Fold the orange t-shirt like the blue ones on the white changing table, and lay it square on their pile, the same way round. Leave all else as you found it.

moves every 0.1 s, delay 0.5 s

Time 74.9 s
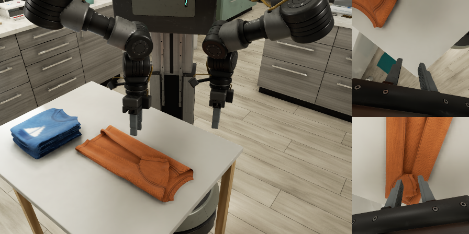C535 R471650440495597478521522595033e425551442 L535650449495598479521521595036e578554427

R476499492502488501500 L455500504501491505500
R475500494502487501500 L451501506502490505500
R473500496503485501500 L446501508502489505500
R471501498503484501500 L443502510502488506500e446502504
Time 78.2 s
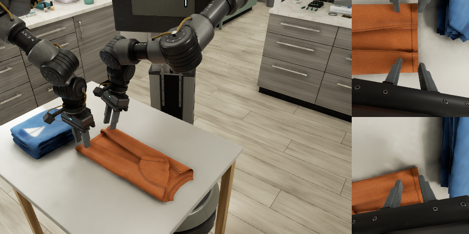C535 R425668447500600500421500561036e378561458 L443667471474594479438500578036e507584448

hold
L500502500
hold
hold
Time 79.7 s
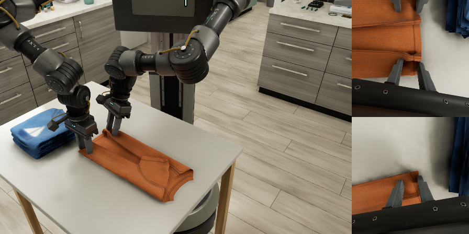C535 R427674446500600500421500561031e381565457 L444673469473594479438500578030e513594450

hold
hold
L501502499500500499503
R500502499500500500497 L501502499500500499497
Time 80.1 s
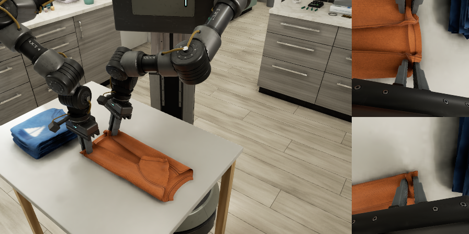C535 R428674445500600500421500561012e382566456 L445673468473594479438500578011e514594449

R500502499500500500497
R500502500
hold
hold
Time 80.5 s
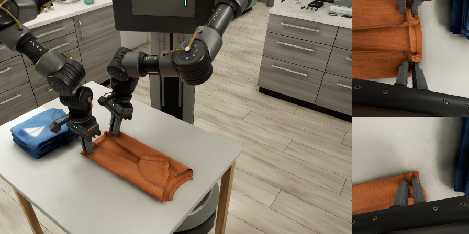C535 R429674444500600500421500561011e383566456 L446673467473594479438499578011e515594448

hold
hold
hold
hold
hold
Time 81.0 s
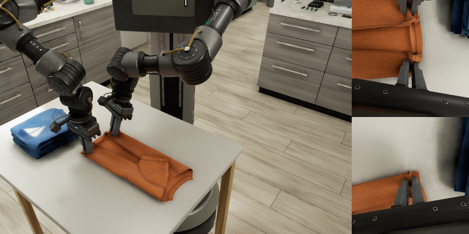C535 R429674444500600500421500561009e383566456 L446673467473594479438500578008e515594448

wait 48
R502492498501500501500 L503491497500499501500
R505482496501500502500 L506481495501498502500
R509473493501500503500 L509473493502497502500
R512471492501500503500 L511471492502497502500e510483485
R515470490501500503500 L514470490502497503500e511472481
R516470488502500503500 L516470488502497503500e511461478
R520469485502500504500 L519470485502496503500e516458476
R523470483502500504500 L523471483502496502500e522464478
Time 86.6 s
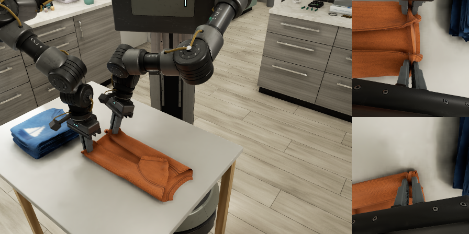C535 R430670443499600501421499561009e384564455 L447669466472594479436498577007e516593447

R527471481502499504500 L527471480503496503500e530463478
R530473478501499504500 L530473479503496503500e536466479
R532476476501500504500 L532476476503496503500
R534480474502500505500 L534480475503496503500
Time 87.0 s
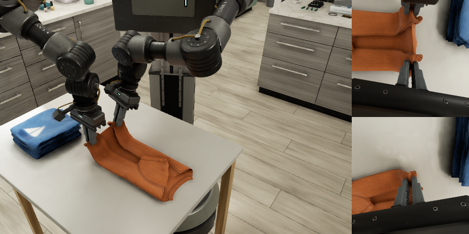C535 R435658439495600502421494561009e390556451 L453657462470593480433494574007e520583440

R536484473502500505500 L536484472503495504500
R536489474502500504500e557488494 L536489473502495504500
R525494482 L524494482
R511497492500500501500 L510498493
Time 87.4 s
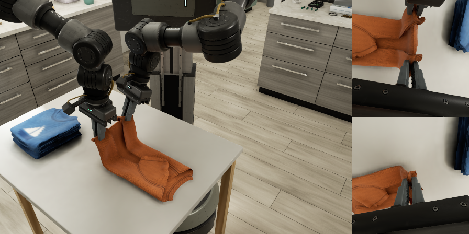C535 R445648431489599504421489560009e402548446 L463647454467593481430489570007e530569432

hold
R496500501499500500500
hold
hold
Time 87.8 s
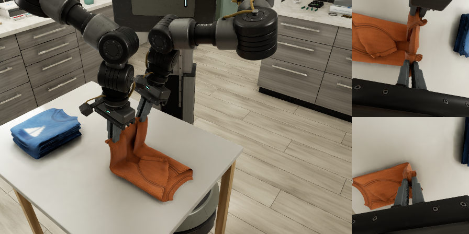C535 R459642421484598507422483560009e422543443 L476641444464591482426483565007e551564427

hold
L502500500
R500500500 L501500500
R500500500
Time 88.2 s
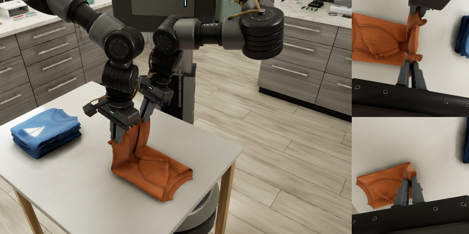C535 R459642421483598506422483560009e427542442 L476641443464591482426483565007e554564426

L501500500501500500500
hold
hold
hold
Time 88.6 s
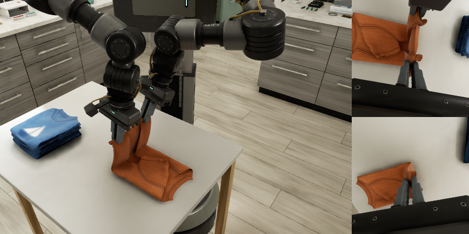C535 R460642420483598506422483560009e427542442 L477641443463591482426483565007e554564426

hold
hold
R499500501 L499500501
R499500501 L499500501 B501500502
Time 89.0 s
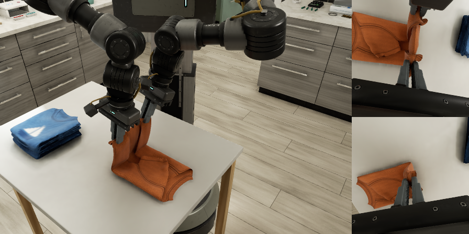C535 R460642420483598506422483560009e427542442 L478641443464592483426483565007e555564426

R498500502 L498500502500501500500 B501500505
R497500503500501500500 L498500502 B502500508
R496500504 L497500504500501500500 B503500511
R494499506500502500500 L496499505500501500500 B504500513
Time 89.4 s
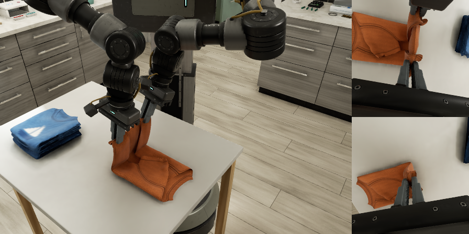C535 R460642420483598506422483560009e427542442 L477641443464592483426483565007e555564426

R492500507 L494500506500502500500 B504500515
R490500508500502500500 L491500507500503500500 B505500517
R487500510500503500500 L489500508500503500500 B505500518
R485500510500504500500 L488499508500503500500 B505500520
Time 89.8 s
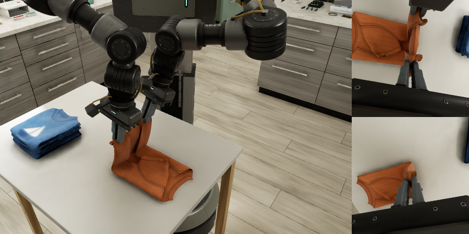C535 R461642420483598506421483559009e427542441 L478641443464592483426483565007e556565427

R483500511501504500500 L487500509500504500500 B506500521
R483500512501504500500 L486500510500504500500 B507500523
R481500513500505500500 L485500510500505500500e484497500 B507500523
R480500513500505500500 L484500510500505500500 B506500524
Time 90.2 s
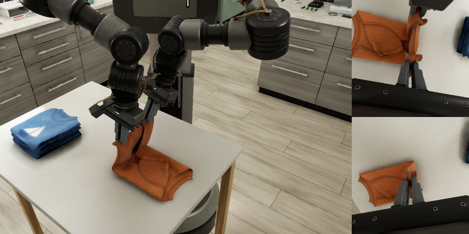C535 R463642419483598506420483557009e427542437 L480641443464592482425483563007e558565427

R478500514500505500500 L483499511500505500500 B507500524
R478500515501505500500 L482500512500505500500 B507500525
R478500514500505500500 L482500511500505500500 B507500525
R479500513500505501500 L482500510500505500500 B507500525
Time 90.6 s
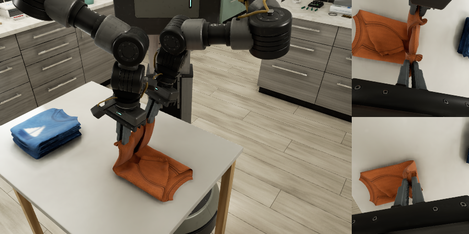C535 R465642419483598506419483557009e427542430 L481641442464592482424483562007e559565429

R478499513500505501500 L482499510500505500500 B507500523
R478499513500505500500 L482500510500505500500 B506500523
R477500513501505500500 L482500510500505500500 B506500521
R479500513501505500500 L483500510500505500500 B506500520
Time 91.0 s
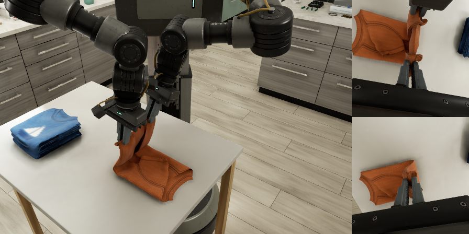C535 R465642419483598506419483556009e426542423 L481641442464592481424483562007e561565431

R480500512500505500500e483498503 L484499509500505500500 B505500518
R482500511500505500500 L485500508500504501500 B504500517
R483499510500504500500 L487499507500504501500 B504500514
R485499509500504500500 L488500507500504500500 B504500512
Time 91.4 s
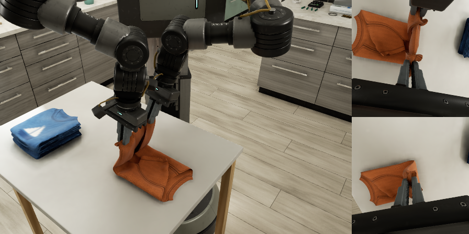C535 R465642419483598506419483556009e425542416 L481641442465592481423483562007e561565433

R486500507500503500500 L489500505500504500500 B503500510
R488500505500503500500 L490500504500503500500 B502500508
R490500504 L492499503500502500500 B501500505
R493499504500502500500 L494499503500502500500
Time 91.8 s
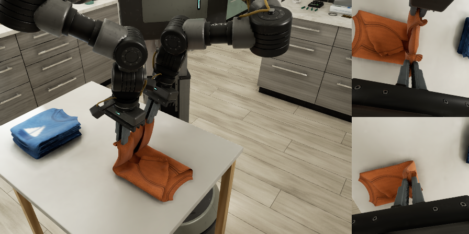C535 R464642419483598506420483557009e425541411 L480641442464591482424483563007e561566434

R494500503 L496500502
R495500502500501500500 L496500502500501500500
R496500501 L497500501
hold
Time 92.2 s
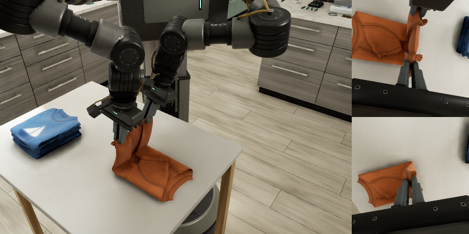C535 R462642420483598506421483559009e423542408 L479641443464592482425483564007e561567435

hold
hold
hold
hold
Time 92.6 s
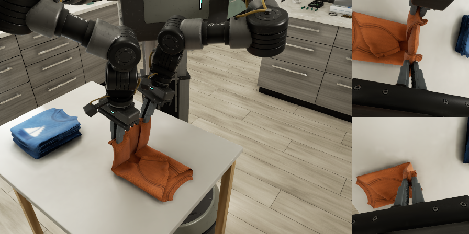C535 R460642421484598506422483560009e421542408 L477641443464592483426483565007e559567435

R515501490501500502500 L515501490501498501500
R530504480501500504500 L529503479502496503500
R540507473502500505500e551502495 L539507472502495504500
R541510473502500505500e554498498 L540511472502495504500
R536514475501500504500e553502501 L536515475503496504500
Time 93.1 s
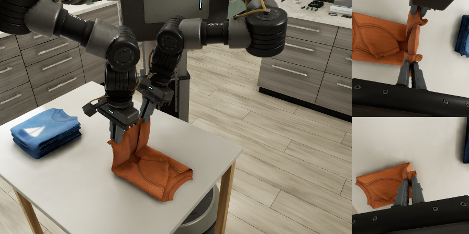C535 R459642421483598506422483560009e420542408 L477641443464592483426483565007e559567435

R530517477500499504500 L530518477503496504500
R525521479501499504500 L526521479502496503500
R523523481501500504500 L524523482502496503500
R522526483501500503500 L523526483502496503500
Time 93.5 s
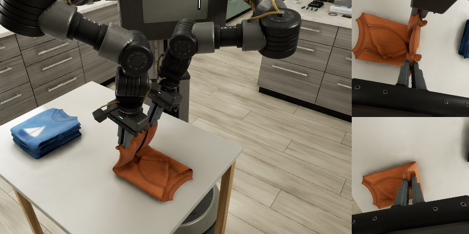C535 R468643415480598508422479559009e432543407 L485642437462591483424480562007e571569436

R520527486501500503500 L520527485502496503500e520517512
R516526489501499503500 L516526489502496503500e515516511
R513526491500499503500 L512525491501496503500e512516511
R509524492500500502500 L509524493501497503500
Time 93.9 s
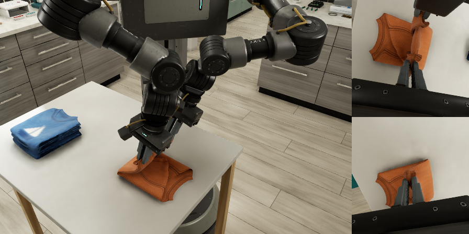C535 R480649406474596510423473558008e451545407 L497648428458590484422474557007e587575440

R507521494500500502500 L507522495501497502500
R504514496 L505514497
hold
L500500499500500500500
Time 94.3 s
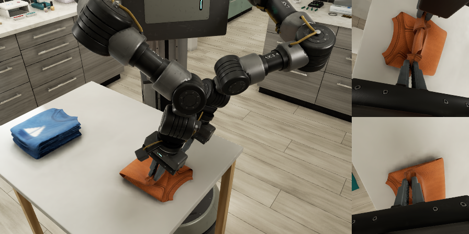C535 R488659400469594512425468558008e465555410 L505659422456588485420469552007e595581444

hold
hold
hold
hold
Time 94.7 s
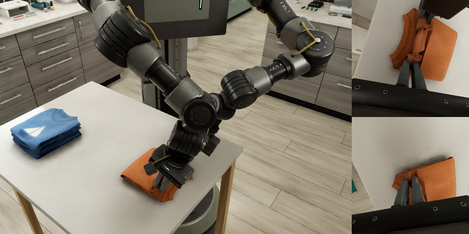C535 R491667397467593513425466557008e474564414 L508667420454587484419466549007e597587448

hold
R498500500 L498499500
hold
hold
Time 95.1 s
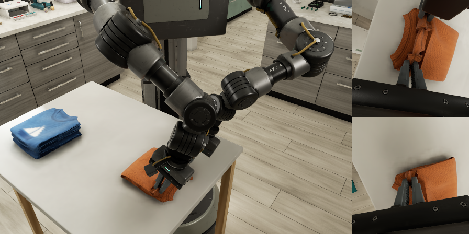C535 R491668397467594512425466557008e474564414 L508667420454587484419466549007e597587448

hold
hold
R500499500500500500508 L501499500500500500509
R501498499500500500522 L501498500500500500523
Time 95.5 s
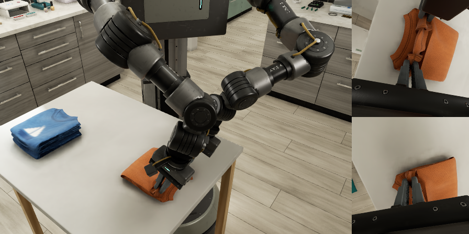C535 R491668397467594512425466557008e473564414 L508667420454587484420466549007e597587447

R502497498 L502497499
R504497497500500500534 L503497498500500500518
R505498496 L505498496
R507498496500500500507 L507499495
R510499493 L510499493
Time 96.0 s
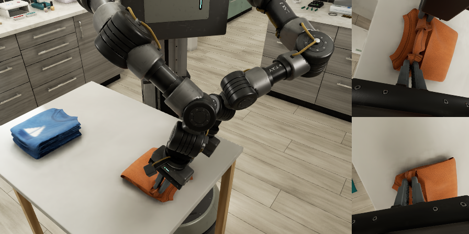C535 R491668397467594512425466557008e473564414 L508667420454587484419466549010e597587447

R513500491 L513499490
R515500489 L515499488
R516498488 L516498488500500500503
R516494488498500497500 L516494488497502498500
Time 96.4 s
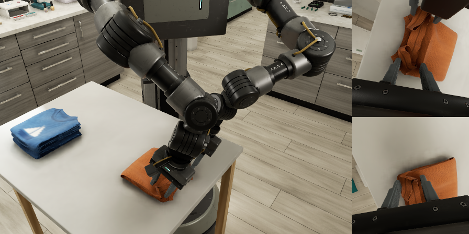C535 R492667396467594512425466557042e475564415 L509666419454587484419466549042e598586447

R514490489495500494503 L515490489494504495504
R508481492492500491500 L509480493492505491500e498476490
R501472498491500489504 L501471498491505489500e492470486
R491463506490500487500 L490463506490505488500e482466482
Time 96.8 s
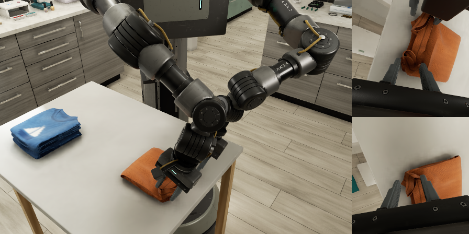C535 R496667393467594513425466557044e481566418 L513665415454587484419466549042e600585448

R482461513491500486500 L481463514490505488500
R472465522494500486500 L470467523492503488503
R464472529498500487500 L463474529494502489500
R458483533503500490500 L458484532498501492500
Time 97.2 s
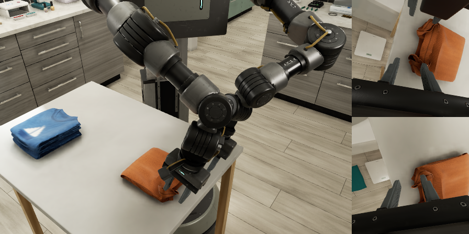C535 R501663389472596508424473559047e480563418 L519662411458589481420474554046e602580447

R459492531505500493500 L460492530
R472498521505500497500 L473497520
L489499509
R500500502
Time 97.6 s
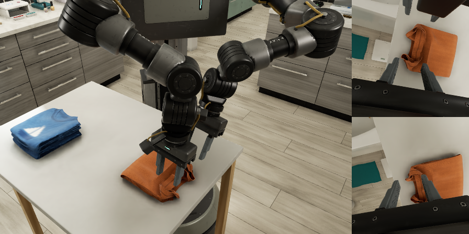C535 R496649393489599495421494561048e454547408 L513648415470591472421493561049e593568440

hold
hold
R502504505500500499493 L501500508
R505507509499500498482 L502500517e497496500
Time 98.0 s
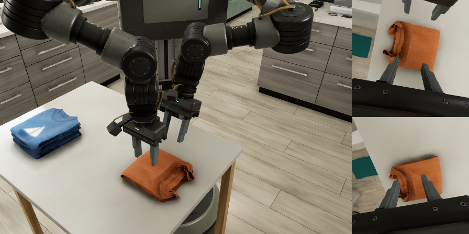C535 R481644404500600498420501561048e430544407 L499644426477593470421500561049e573564435

R510511513498500497500 L504501526
R513512514497500496486 L504501529e489493499
R513517515497500496500 L501503532e483491498
R512520514497500496490 L498504532e474483498
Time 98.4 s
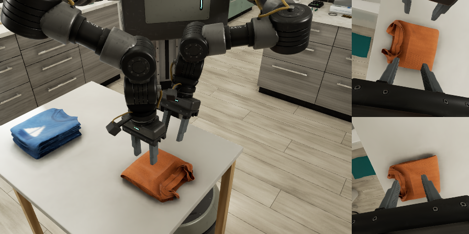C535 R482644404500600500420500561048e430544407 L499644427477593470421500561049e573564435

R510524513497500496500 L493505530e471489499
R510525511497500495495 L491506528e471502502
R509526509497500495500 L490507524e482534506
R507527506497500496500 L490507518501500500500e491547508
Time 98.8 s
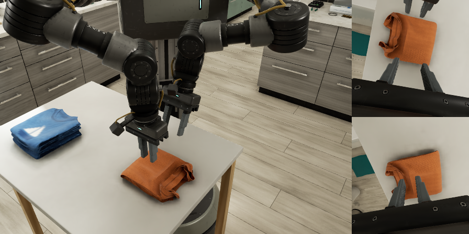C535 R485648408503600497421504561017e431547407 L500644435476592470421500561049e571563435

R506525504497500497500 L493505511e497538507
R505522502498500497500 Le497516504
R504518500
R503515499
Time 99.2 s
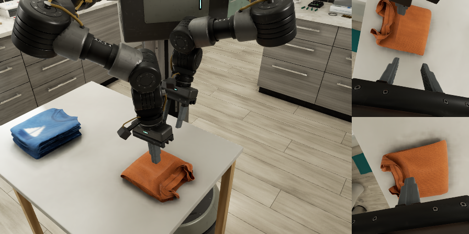C535 R489656413509599493421511560000e433555406 L498646446477592470421500561049e561560434

R506510496499500500500
R508507495
R507503495
hold
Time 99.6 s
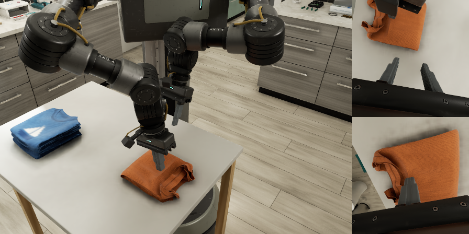C535 R492666415513599490422516560000e433563407 L496648451476593471421499561049e559573437

hold
hold
hold
hold
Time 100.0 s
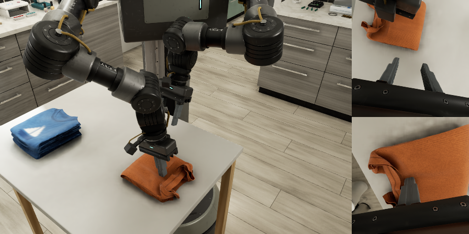C535 R494671413514598489422517560000e435567408 L495648451477593471421500561049e559573437

R499502502
R498504503
R500505501
R504503497
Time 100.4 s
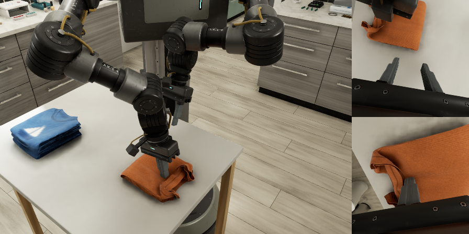C535 R494671413514598489422517560000e435568408 L495648451477593471421500561049e559573437

R507501495
R508499495
R508497495
R508495494
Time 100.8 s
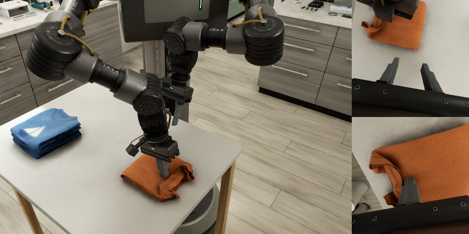C535 R494671413514598489422517560000e435568408 L496648451477593471421499561049e559573437

R509494493
R510493493
R511493492
R512494491
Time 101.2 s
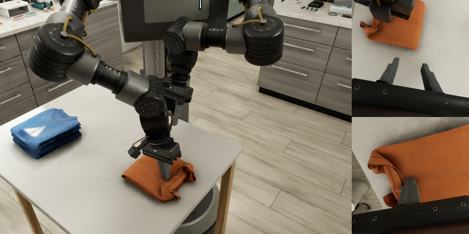C535 R496672412514598489422517560000e437569408 L496648451477593471421500561049e559573437

R513497490
R513499490
R513502490
R514505490
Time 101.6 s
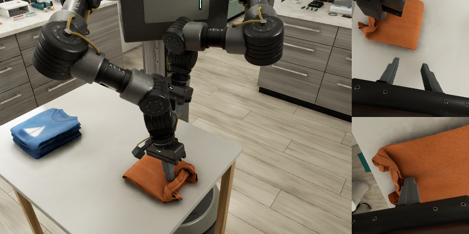C535 R499670409514598489422517560000e439567408 L495648451477593471421500561049e559573437

R514507490
R513506490
R512505491
R512502491
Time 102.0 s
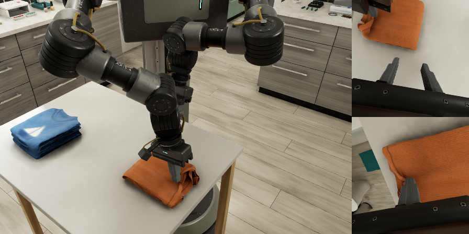C535 R504669406514598489422517560000e443566408 L496648451477593471421500561049e559573437

R512498491
R510492491500500500510e511491500
R505485493500500501508
R500478495501500501515
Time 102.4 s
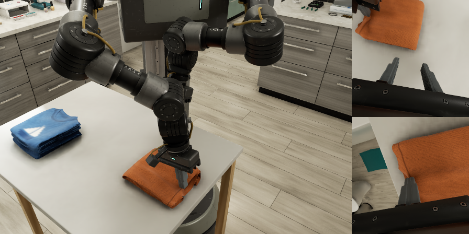C535 R509671402514599489422517560000e448568409 L496648451477593471421500561049e559573437

R494473496502501502500
R489471497502500503520
R483471498503500503500
R479472499503500504511
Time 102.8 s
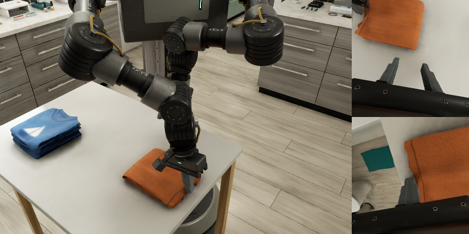C535 R513670398514599489422517560000e453568409 L496648451477593471421500561049e559573437

R473475500503500504500
R470478503503500504510
R466482505503500504500
R465486508503500504500
